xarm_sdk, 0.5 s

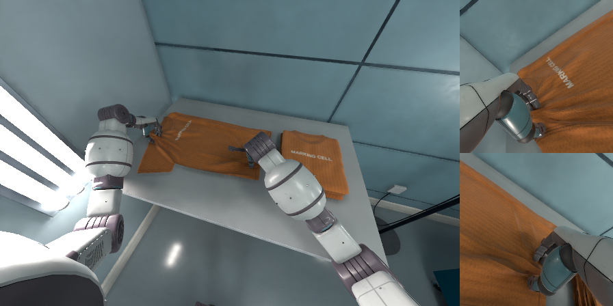R 697 60 22, 1 1 -100, 100 1 1, 36, tips 22 30 153, 30 86 154, 6 87 154. L 703 614 21, 2 0 -100, -100 -1 -2, 36, tips 22 -31 153, 30 -87 154, 6 -88 154. Base. Head 17 49. Camera 204 22 624, 63 20 -75, 30 -96 0
right.set_servo_cartesian([696.6, 60.4, 21.7, 179.4, -0.6, 90.6])
right.set_gripper_position(260)
right.move_thumb(21.6, 30.0, 153.3)
right.move_index(29.9, 86.2, 154.3)
right.move_middle(5.7, 87.4, 154.2)
left.set_servo_cartesian([703.1, 614.2, 21.3, -178.9, 0.3, -89.4])
left.set_gripper_position(256)
left.move_thumb(21.8, -31.3, 152.6)
left.move_index(29.8, -87.2, 154.2)
left.move_middle(5.9, -87.9, 154.1)
base.move(0.0, 0.0, 0.0)
head.move(17.2, 48.6)

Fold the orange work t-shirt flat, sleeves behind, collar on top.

right.set_servo_cartesian([703.8, 59.6, 15.8, 179.2, -0.5, 90.5])
right.set_gripper_position(0)
right.move_thumb(23.5, 53.1, 147.7)
right.move_index(29.9, 72.0, 151.7)
right.move_middle(5.7, 77.2, 152.3)
left.set_servo_cartesian([710.3, 615.0, 16.1, -178.7, 0.2, -89.4])
left.set_gripper_position(0)
left.move_thumb(23.6, -53.4, 147.8)
left.move_index(29.8, -72.0, 150.7)
left.move_middle(5.9, -77.6, 152.1)
base.move(0.2, 0.2, 0.0)
head.move(17.1, 48.6)
